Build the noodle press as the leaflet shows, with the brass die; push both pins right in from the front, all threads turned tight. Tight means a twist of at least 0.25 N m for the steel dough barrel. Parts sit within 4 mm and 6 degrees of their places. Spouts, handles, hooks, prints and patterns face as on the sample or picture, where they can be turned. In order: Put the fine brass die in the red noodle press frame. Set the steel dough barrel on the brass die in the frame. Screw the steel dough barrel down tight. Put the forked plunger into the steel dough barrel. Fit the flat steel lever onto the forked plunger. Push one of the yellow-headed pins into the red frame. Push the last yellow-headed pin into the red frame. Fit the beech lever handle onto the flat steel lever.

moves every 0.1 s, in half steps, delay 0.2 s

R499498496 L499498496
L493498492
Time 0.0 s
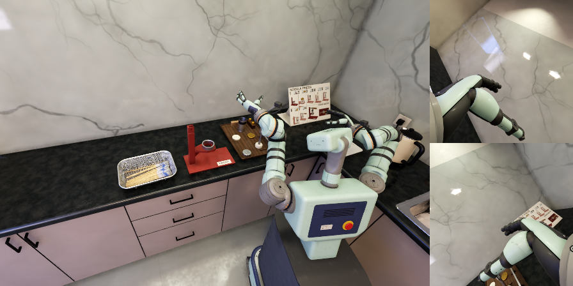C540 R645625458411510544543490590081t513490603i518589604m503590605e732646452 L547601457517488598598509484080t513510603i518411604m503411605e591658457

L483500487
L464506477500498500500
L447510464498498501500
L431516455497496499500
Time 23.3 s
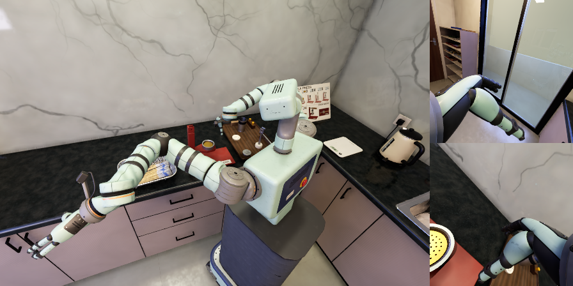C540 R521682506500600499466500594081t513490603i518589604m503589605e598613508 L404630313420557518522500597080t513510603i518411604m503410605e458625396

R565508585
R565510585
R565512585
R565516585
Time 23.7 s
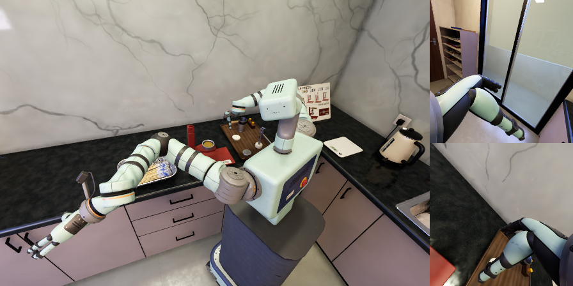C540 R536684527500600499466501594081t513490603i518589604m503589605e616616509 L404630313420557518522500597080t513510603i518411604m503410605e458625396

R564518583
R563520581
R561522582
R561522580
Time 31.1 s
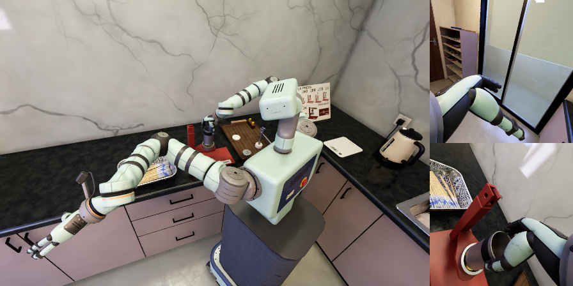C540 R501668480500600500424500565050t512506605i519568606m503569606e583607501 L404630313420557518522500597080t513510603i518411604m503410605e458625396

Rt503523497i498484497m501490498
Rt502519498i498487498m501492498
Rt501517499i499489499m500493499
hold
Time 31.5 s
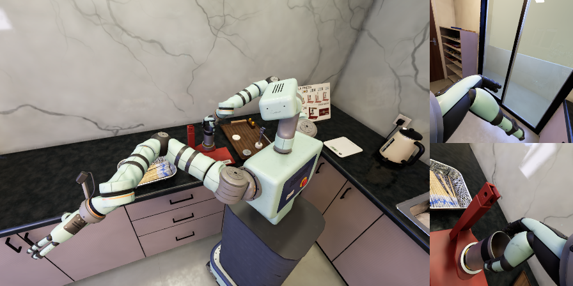C540 R501668480500600500424500565051t514505604i518568605m504569606e583607501 L404630313420557518522500597080t513510603i518411604m503410605e458625396

R502496499t501531495i499481496m501489498
R502500499t503541490i499474493m501486496
R503504501
R503506501t503541489i499474493m501485496
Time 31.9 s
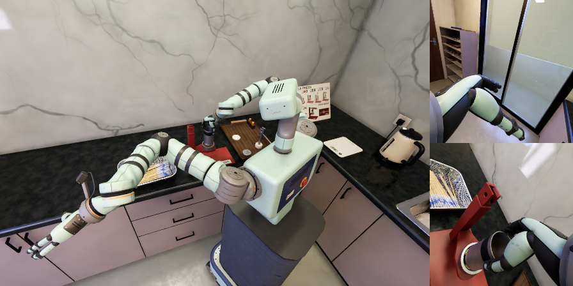C540 R501669480500600500424500565050t513505604i518567605m503568606e583607501 L404630313420557518522500597080t513510603i518411604m503410605e458625396

R503506501
R502506499t502540490
R502506499t502532494i498479495m501488497
R504504501t501524497i498484497m501491498
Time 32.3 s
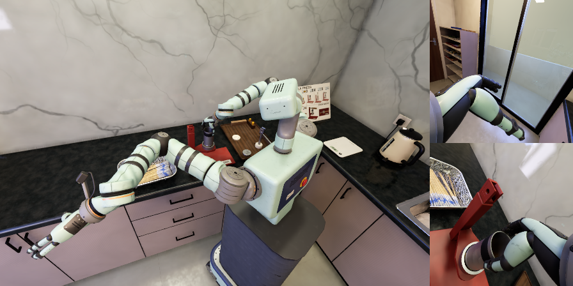C540 R501671480500600500424500565050t513505604i519567605m503568606e582608502 L404630313420557518522500597080t513510603i518411604m503410605e458625396

R504502501t500517499i499489499m501493499
Rt500513499i499491499m500495499
Rt500511499i499492499
Rt500522498i499486498m500492499
Rt501535493i499477495m501487497
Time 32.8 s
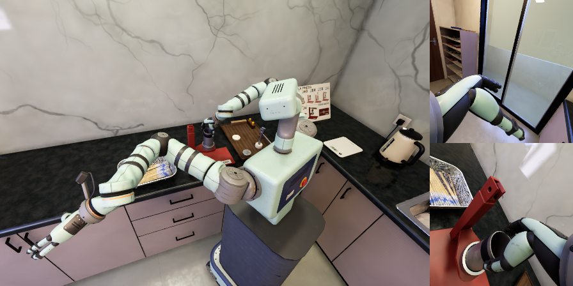C540 R501672480499600500424500565050t514505604i518568605m503568605e582609502 L404630313420557518522500597080t513510603i518411604m503410605e458625396

R504496501t502541490i499474493m501485496
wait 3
R504498501500522500500t501525497i499484498m501491499
R506500500500548500500t500504500i500497500m500498500
R506500498500574500500t500499500i499500500m499500500
R506500498499594498500i499499500m500499500
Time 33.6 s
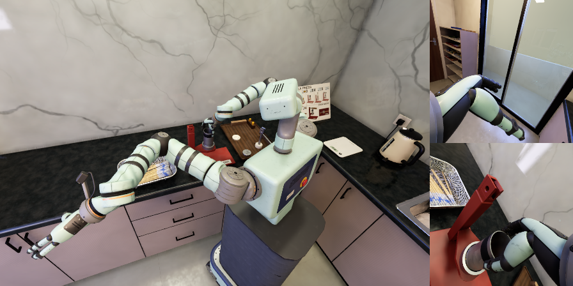C540 R501672480499600500436500577051t514505604i519568606m504569606e578608500 L404630313420557518522500597080t513510603i518411604m503410605e458625396

R506500498500604500500t499505500
R505498496500606500500t499512500i499494500m501496499
R505496496500606500500t500517499i499490499m500494499
R505496496502606499500t501519499i499488499m500493499e446520456
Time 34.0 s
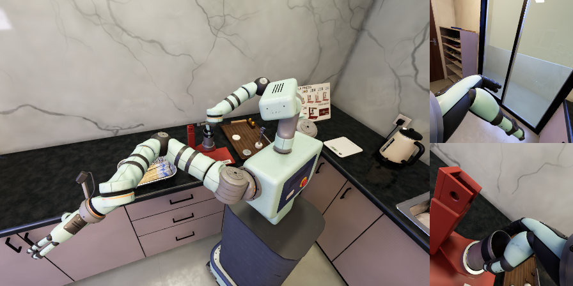C540 R501673480500600499514501599053t513505604i519571606m504570606e564605489 L404630313420557518522500597080t513510603i518411604m503410605e458625396

R505498496502606499500
R505498496500604500500
R505496496500604500500m500492498
R505496496500606500500t501517498i498487498
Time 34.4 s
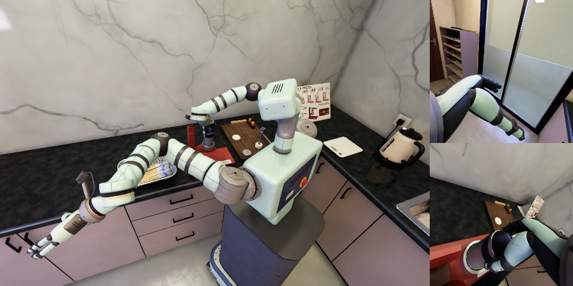C540 R502673480500600500581500559051t513506605i519570606m503570606e553609480 L404630313420557518522500597080t513510603i518411604m503410605e458625396

R503498497500606500500
R503496497501604502500e485532495
R503496497501604502500
R503496497498604501500
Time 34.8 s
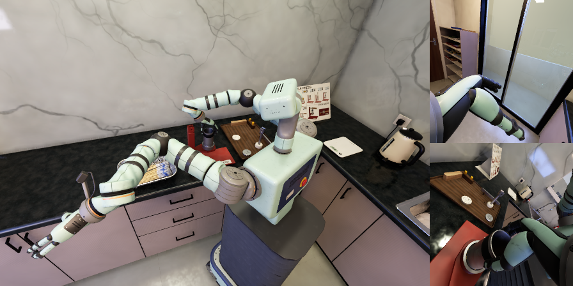C540 R502673480500600500600500493051t514507604i518571605m503570605e549616478 L404630313420557518522500597080t513510603i518411604m503410605e458625396

R503496497498604501500
R504496499500604500500
R504496499500604500500
R502496499499604503500t498516499
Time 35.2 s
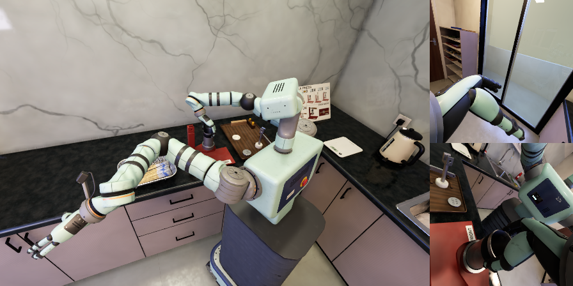C540 R502673480500600501565500424051t515506604i518571605m503570605e556626488 L404630313420557518522500597080t513510603i518411604m503410605e458625396

R503496501499606503500
R503496501498602501500
R503496501498584501500
R503494501498562501500
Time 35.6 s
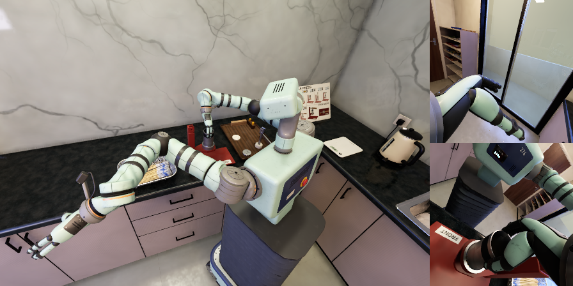C540 R502673480500600501494501400052t513506604i518570605m503570605e571643500 L404630312420557518522500597080t513510603i518411604m503410605e458625396

R503494501499532503500
R503496501501510502500
hold
hold
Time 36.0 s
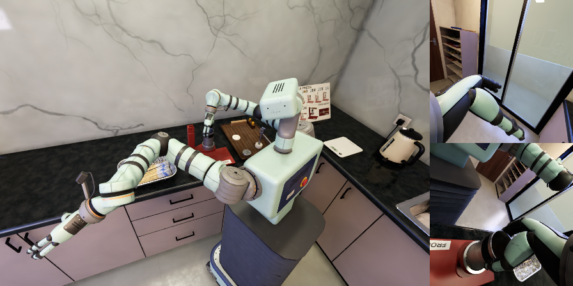C540 R502673480500600500465500406051t513506604i518570605m503570605e577649503 L404630312420557518522500597080t513510603i518411604m503410605e458625396

Rt500513499i500491499m501495499
R503496501500498500500t500504500i500497500m500498500
Rt500499500i500501500m500501500
R503496501500494500500t500498500i499501500m500501500
R503496501501478502500t500498500i499501500m500501500
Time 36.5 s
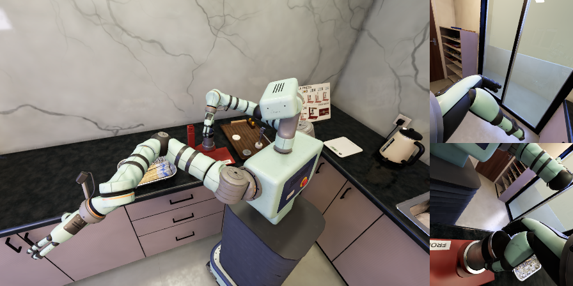C540 R502673480500600500466500406054t513505604i519572605m503572606e577649503 L404630313420557518522500597080t513510603i518411604m503410605e458625396

R502496499501456502500t500497500i500502500m500502500
R504496499502428499500t500495500i500505500m500506500
R504498499502406499500t500497500
R502496499500398500500
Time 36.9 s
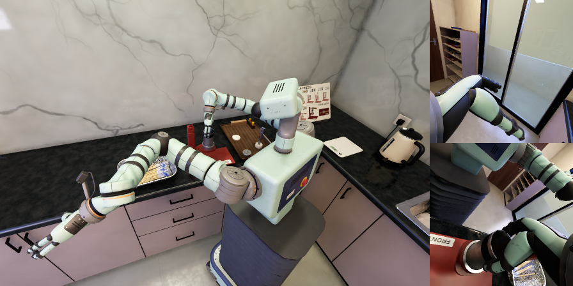C540 R502673480500600500507500400062t513501605i518576605m503576606e570641500 L404630313420557518522500597080t513510603i518411604m503410605e458625396

R501496497500396500500m501501500
R503494497501394502500
R506494498503394501500
R506496500502394499500
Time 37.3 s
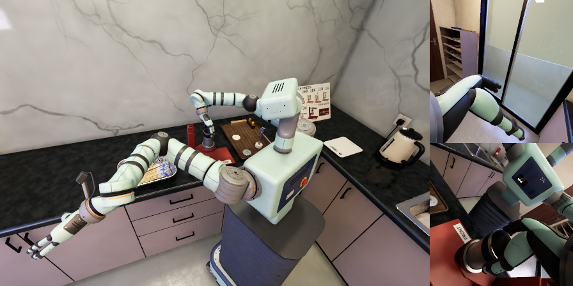C540 R501673480500600499569500428065t513501605i518578605m503578606e555625487 L404630313420557518522500598080t513510603i518411604m503410605e458625396

R504498501502394499500
R504498501502394499500
R506498500502396499500
R506496500500396500500e514468503
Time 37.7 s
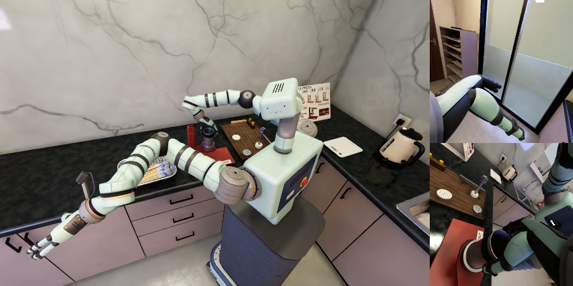C540 R501673480500600500600500499065t513501604i518578605m504578606e549614476 L404630313420557518522500597080t513510603i518411604m503410605e458625396

R504496501500396500500
R504498499500396500500
R504496499500396500500
R504496499500396500500
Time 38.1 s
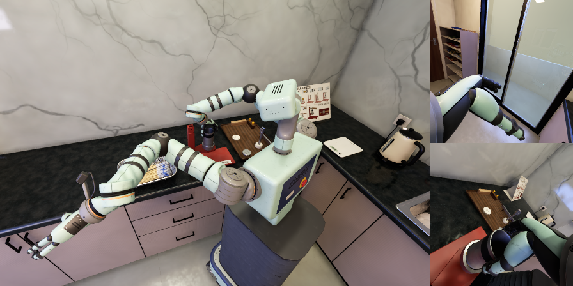C540 R502673480500600500571500571065t513501604i518578605m504578606e554606478 L404630313420557518522500597080t513510603i518411604m503410605e458625396

R504496499500398500500
R504498499498398501500
R503498501498398501500e562498554
R503498501500396500500
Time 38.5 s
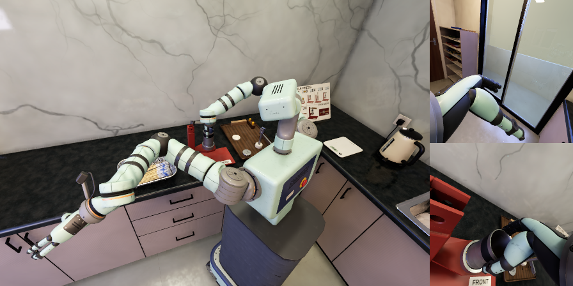C540 R502673480500600500489500599065t513501604i518578605m504578606e564600486 L404630312420557518522500597080t513510603i518411604m503410605e458625396

R504498501500400500500
R504498499498418501500
R502496499498442501500
R501498502498470501500
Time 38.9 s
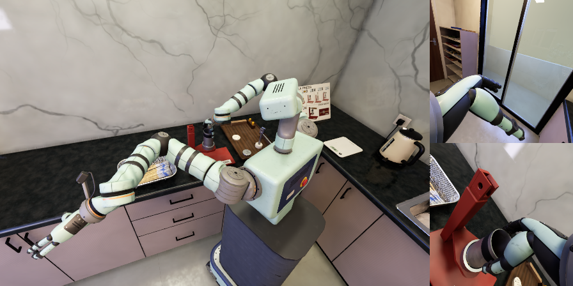C540 R502673480500600501429500570065t513501604i518578605m504578606e579602497 L404630313420557518522500597080t513510603i518411604m503410605e458625396

hold
hold
hold
Rt500503500i500496500m500498500
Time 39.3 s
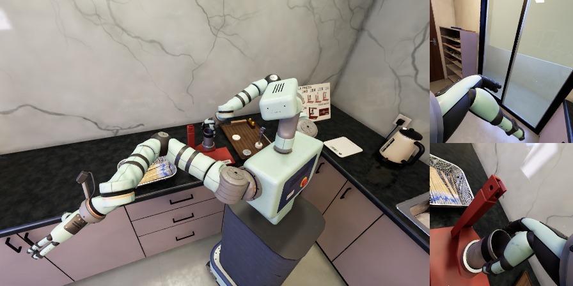C540 R501673480500600500423500564065t513501604i518578605m504578606e582603499 L404630313420557518522500597080t513510603i518411604m503410605e458625396

Rt500505500i500494500m500495500
R504498501500502500500t500505500i500494500
R504498501500506500500t500505500i500494500m500495500
R504496499500522500500t500505500i500499500m500495500
R504496499500544500500t500501500i499499500m500500499
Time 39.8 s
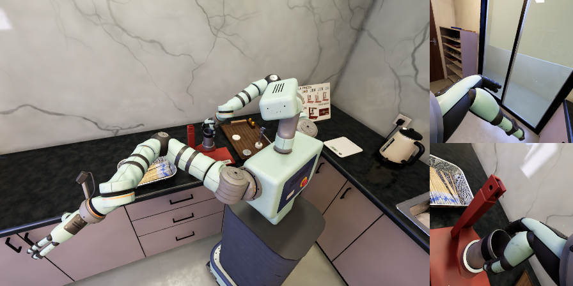C540 R502673480500600500424500565056t513505604i518573605m504573606e581603499 L404630313420557518522500597080t513510603i518411604m503410605e458625396

R502498499500572500500t501506500i499495500m500499499
R502498499501592502500t501512500i499490500m500496499
R502496499503602501500t502516499i500489500m500495500e429500449
R502496499502606499500
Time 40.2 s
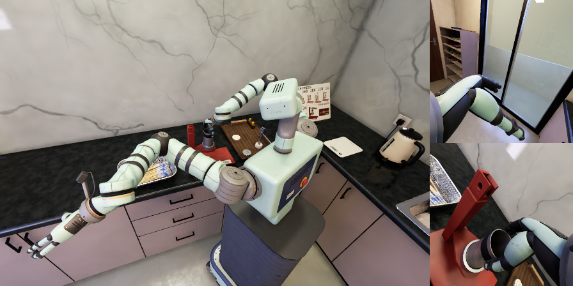C540 R502673480500600499465500594053t512506604i518572605m504572605e571601492 L404630313420557518522500598080t513510603i518411604m503410605e458625396

R502496499500606500500t502516499i500489500m500495500
R503498501500606500500i499489499
R504498501500606500500t503516499
R504498499500606500500
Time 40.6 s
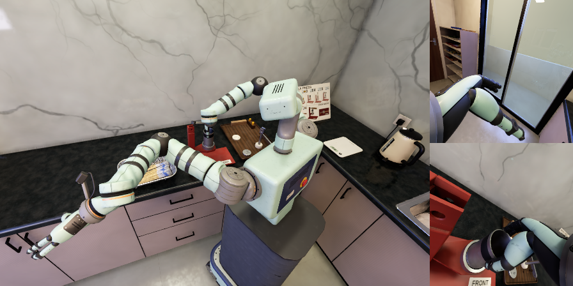C540 R502673480500600500543500590052t511507605i518571606m503571605e558603481 L404630313420557518522500597080t513510603i518411604m503410605e458625396

R502498499500604500500e463540475
R503496501500602500500
R504498501500604500500
R504498501501604502500
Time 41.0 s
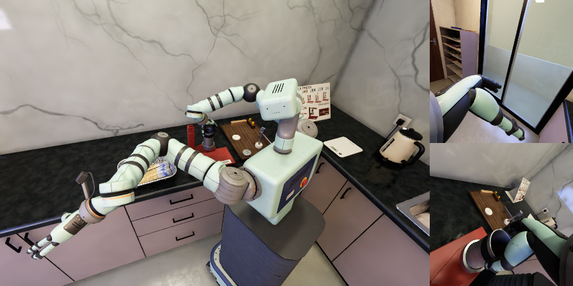C540 R502673480500600500595500533052t512507605i518571605m503571605e550610476 L404630313420557518522500597080t513510603i518411604m503410605e458624396

R504498501501604502500
R504498501500602500500e514550538
R504498501500602500500
R504498501500604500500
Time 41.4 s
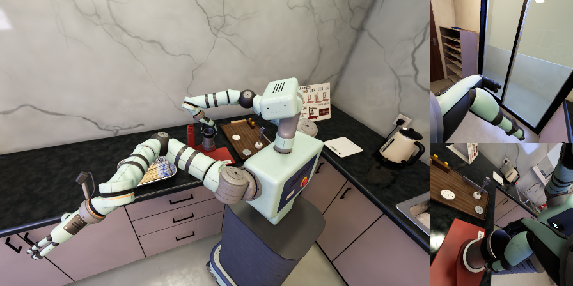C540 R501673480500600500593501464052t512507605i518572605m503571605e550620481 L404630313420557518522500597080t513510603i518411604m503410605e458625396

R504498501500604500500
R506498500499604503500
R506498500499606503500e575584560
R504498501499602503500
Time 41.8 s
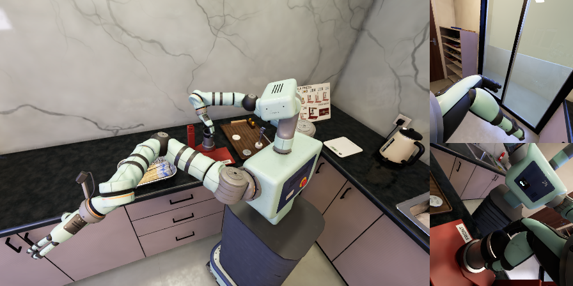C540 R501673480501600501541500409052t512507605i518571605m503571605e563633496 L404630313420557518522500597080t513510603i518411604m503410605e458625396

R504496501499584503500
R504496501499560503500t504516498
R504496499501532502500
R504496499501510502500
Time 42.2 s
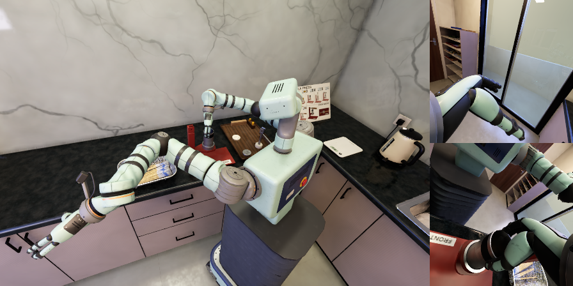C540 R501673480501600500470500405052t511507605i518572605m503571605e576647503 L404630313420557518522500597080t513510603i518411604m503410605e458625396

hold
hold
Rt503512500i500491500m500496500
Rt501504500i500497500m500499500
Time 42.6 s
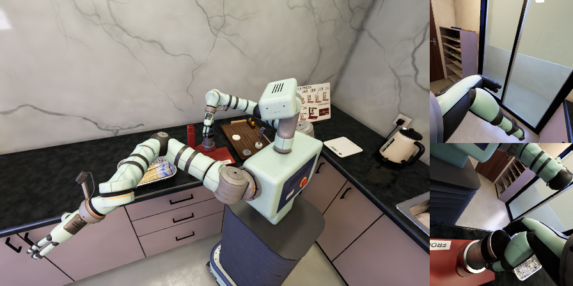C540 R501673480501600499465500406053t512506604i518572605m503572606e577648503 L404630313420557518522500597080t513510603i518411604m503410605e458625396

Rt500499500i500501500m500501500
R504496499503494501500t500499500i500501500m500501500
R504496499501476502500t500498500i500502500m500502500
R504496499501454502500t500498500i500502500m500503500
R502498499503428501500t500495500i500505500m500505500
R502498499503406501500t501496500i500503500
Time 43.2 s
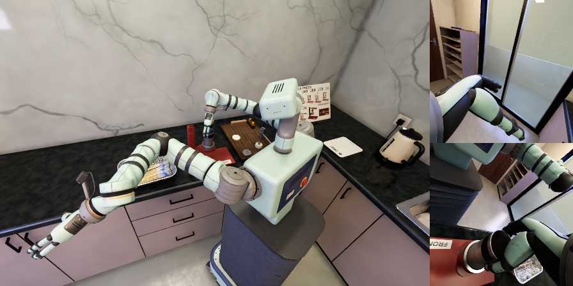C540 R502673480500600500482500402057t511504604i518574605m503574606e574644502 L404630313420557518522500597080t513510603i518411604m503410605e458625396

R501496497500396500500i500502500
R501496497500394500500
R504494499501396502500t501500500
R506494498501394502500
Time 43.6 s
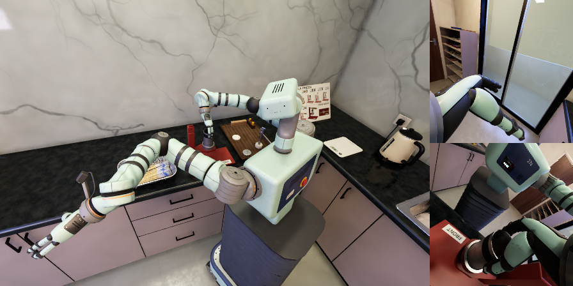C540 R501673480501600500546499411064t512501604i518577605m503578606e558628491 L404630313420557518522500598080t513510603i518411604m503410605e458625396

R506496500503394501500
R504498501503394501500
R504498501502394499500
R506498500502394499500
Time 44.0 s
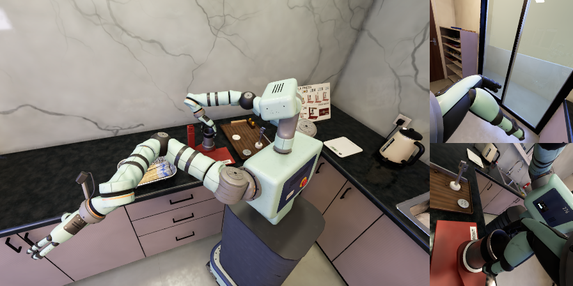C540 R501673480499600500598501479064t513501604i518577605m503578606e549616478 L404630312420557518522500598080t513510603i518411604m503410605e458625396

R506498500502396499500e512464498
R504498499500396500500
R502496499500396500500e529472521
R502494499500396500500
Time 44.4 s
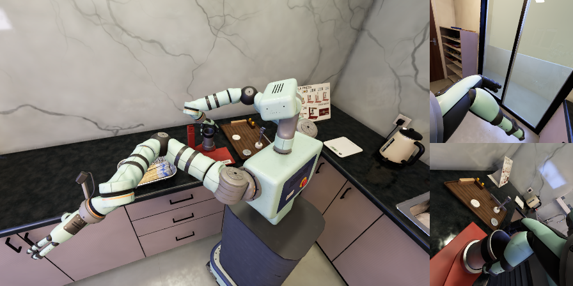C540 R502673480500600500588500547064t513501604i518577605m503578606e552608477 L404630313420557518522500597080t513510603i518411604m503410605e458625396

R504498499500396500500
R504498501500398500500
R504496501500398500500
R504498499498398501500e561498552
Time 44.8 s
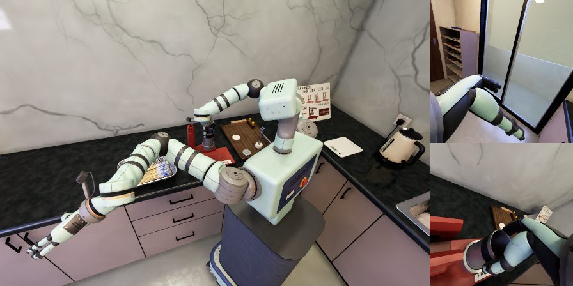C540 R501673480500600500527499596064t513501604i518577605m503578606e561602484 L404630313420557518522500597080t513510603i518411604m503410605e458625396

R504498499498396501500
R504498501498400501500
R504498501498420501500
R503496501501442502500
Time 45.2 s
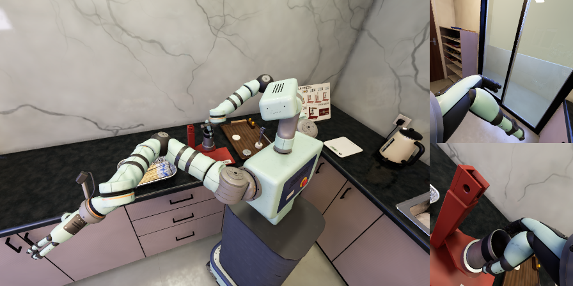C540 R502673480501600501451500587064t513501604i518577605m503578606e576602495 L404630313420557518522500597080t513510603i518411604m503410605e458625396

R501496502501470502500
R502498499498492501500
R502498499
hold
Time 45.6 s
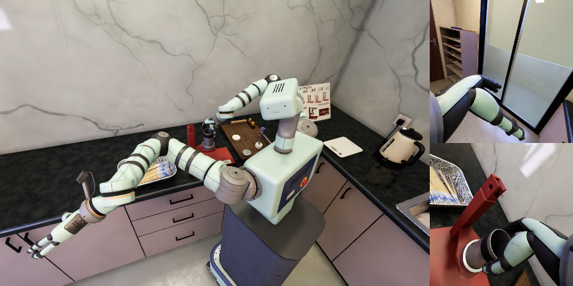C540 R502673480500600501423499564064t513501604i518577605m503578606e582604499 L404630313420557518522500597080t513510603i518411604m503410605e458625396

hold
hold
Rt500506500i500495500m501495500
hold
Ri500495500m500495500
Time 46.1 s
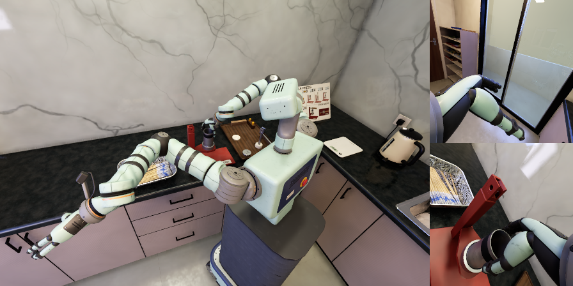C540 R502673480500600500423500564064t513501604i518577605m503578606e582604499 L404630313420557518522500597080t513510603i518411604m503410605e458625396

R503498501500506500500t500505500i500499500m500495500
R503498501500522500500t500502500i500498500m500499499
R504498499500544500500t500508500i500495500m500498499
R502498499500570500500t501514499i500491500m500497499
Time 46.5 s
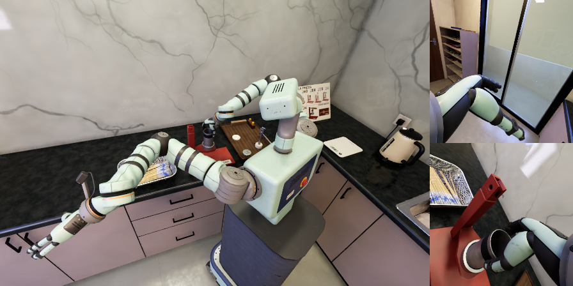C540 R502673480500600500426500567054t513506604i518573605m503572606e580603498 L404630313420557518522500597080t513510603i518411604m503410605e458625396

R502496499500592500500t502516499i500490500m500496500
R502496499502604499500t502517499i499489500m500495500
R502498499502606499500e428510447
R502498499500606500500t503517498i499489499
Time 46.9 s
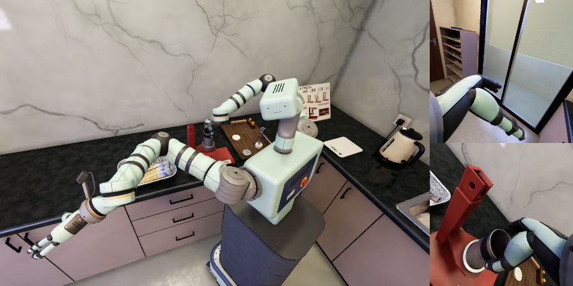C540 R502673480500600500474500597052t512507604i518572605m503571605e567601489 L404630312420557518522500598080t513510603i518411604m503410605e458625396

R503498501500606500500
R503498501500606500500
R503498501500606500500
R503498501500604500500
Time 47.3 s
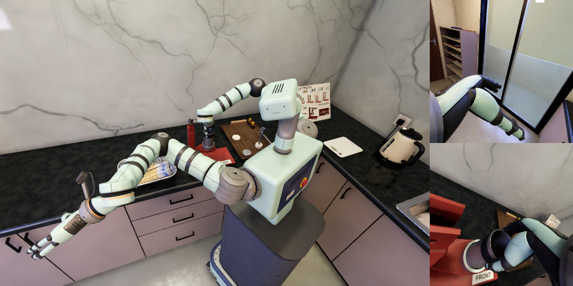C540 R502673480500600500551500586051t511507604i518571605m503571605e555605480 L404630313420557518522500598080t513510603i518411604m503410605e458625396

R503498501501604502500
R503498501501604502500t505517498
R504498501500606500500e487548505
R504498501500606500500
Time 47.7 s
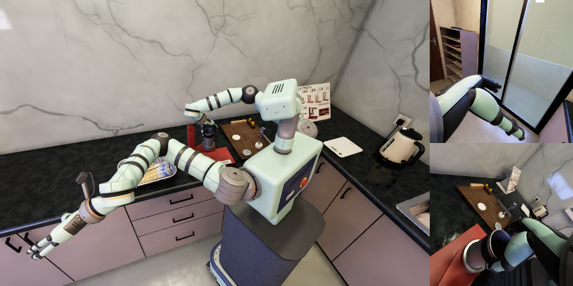C540 R501673480500600500599500515051t512508604i518572605m503571605e549612476 L404630313420557518522500597080t513510603i518411604m503410605e458625396

R503498503500606500500
R505498502498604501500
R507500502499606503500t502516498e547562572
R507500502500606500500
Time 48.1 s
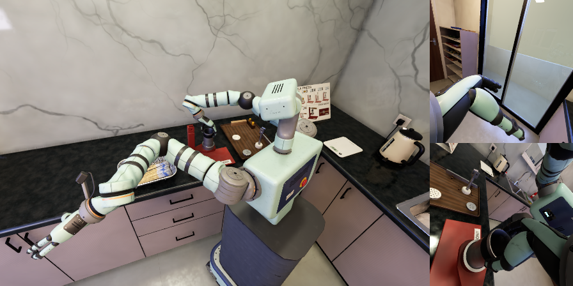C540 R501673480500600500580500440051t514508604i518572605m503571605e552622483 L404630312420557518522500597080t513510603i518411604m503410605e458625396

R507498502500606500500
R507498502499606503500
R506498500499604503500e574586548
R506498500499586503500
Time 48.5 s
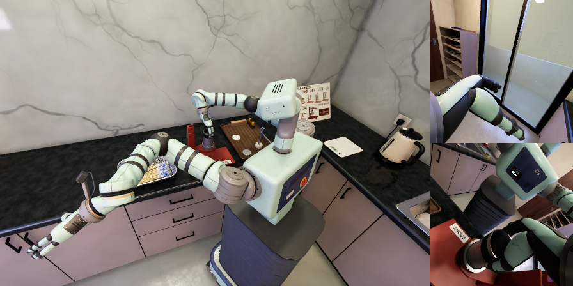C540 R501673480501600501523501403051t513507604i518572605m503571605e567637499 L404630313420557518522500597080t513510603i518411604m503410605e458625396

R504498501499562503500
R504496501498532501500
R504498501498510501500
hold
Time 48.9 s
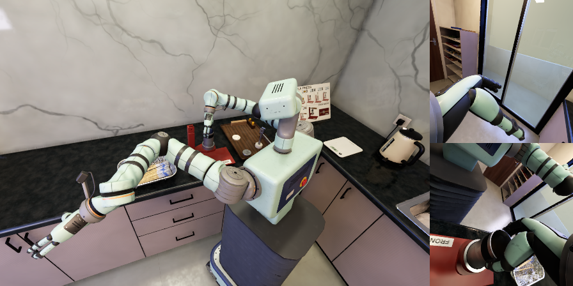C540 R501673480500600500467500406051t512507604i518572605m503571605e576648503 L404630313420557518522500597080t513510603i518411604m503410605e458625396

hold
Rt503513500i499492500m500497500
Rt501504500i500497500m500499500
Rt500499500i500501500m500501500
R504498501501496502500t500499500m500501500
R504498501501478502500t500498500i500502500m500502500
